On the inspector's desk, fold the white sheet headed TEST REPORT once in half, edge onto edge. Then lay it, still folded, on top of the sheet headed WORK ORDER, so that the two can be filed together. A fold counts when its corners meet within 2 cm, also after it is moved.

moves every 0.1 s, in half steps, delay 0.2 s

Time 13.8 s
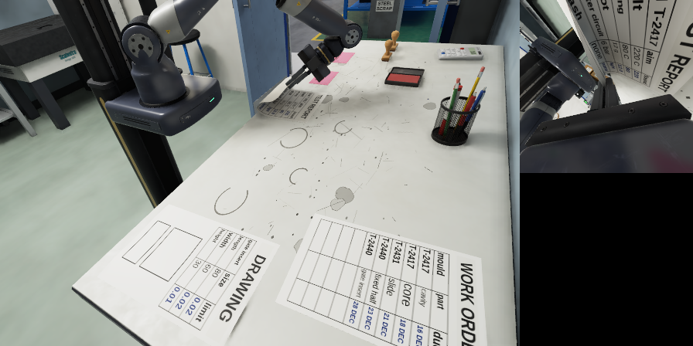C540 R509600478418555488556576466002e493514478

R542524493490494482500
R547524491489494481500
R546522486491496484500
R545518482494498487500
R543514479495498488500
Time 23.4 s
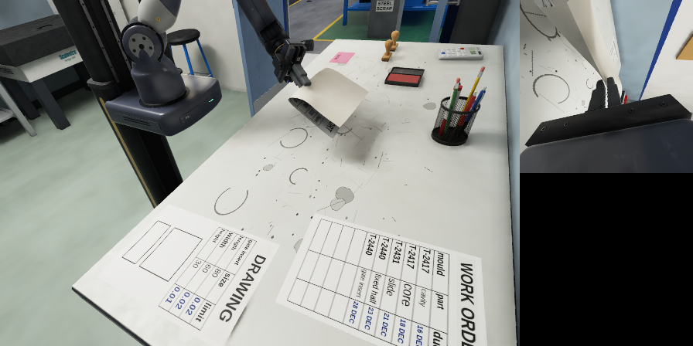C540 R520582432533536413536410476007e470483478

R509500394
R509500391
R508500393502498499500
R508500393
R507498396500498500500
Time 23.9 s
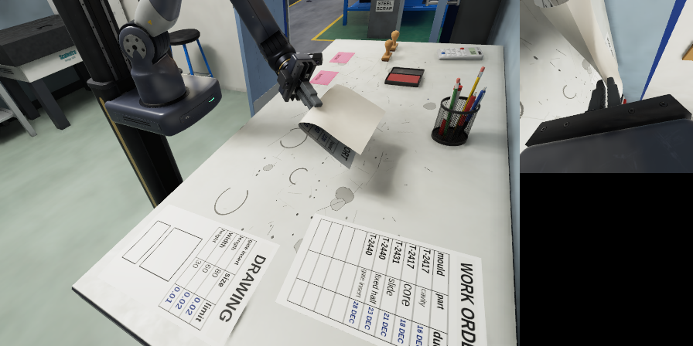C540 R523582399535536414536409477007e471484458

R510498393499496498500
R509498391
R507500396
R507498396500498500500
R509498394
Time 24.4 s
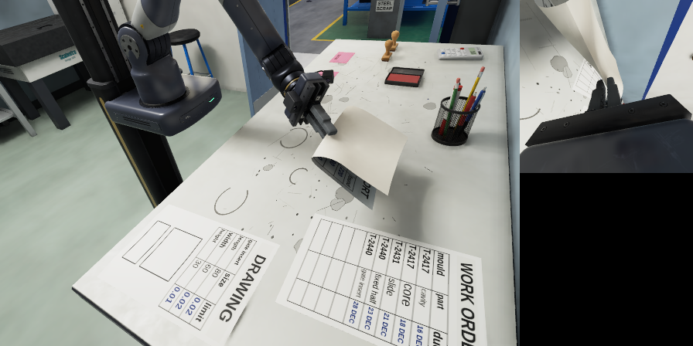C540 R525582369537535414536409478007e468487440

R509498394499498498500
R507500396499496498500
R509500394
R509498394
R510498399500498497500
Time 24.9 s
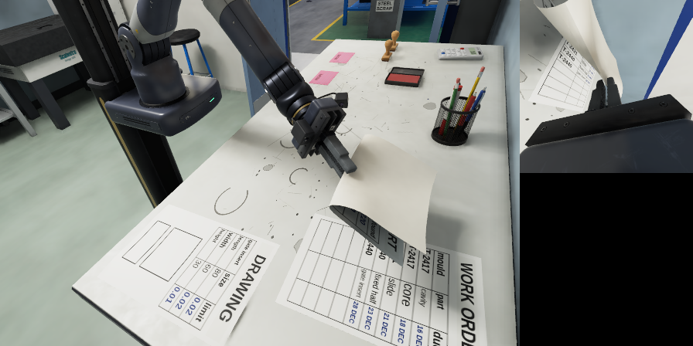C540 R527582340539535415536409479007e465494424

R508504406500496497500
R503520421501496502500
R493540443501498504500
R479554479504500507500
R468560509505500509500
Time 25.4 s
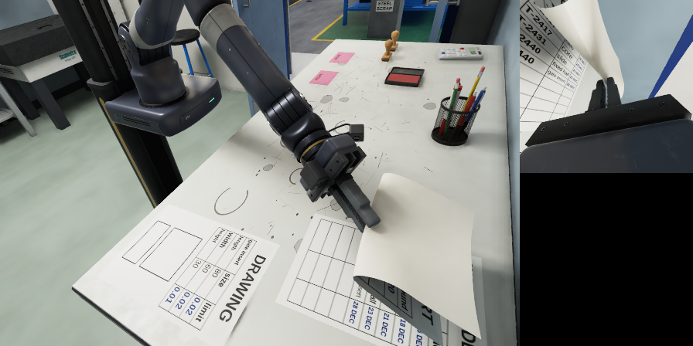C540 R529586314541536416537409479007e463506410

R463556524506500510500
R460552524508500512500
R465546520507500515500
R470544518507500515500
R476540515508500512500
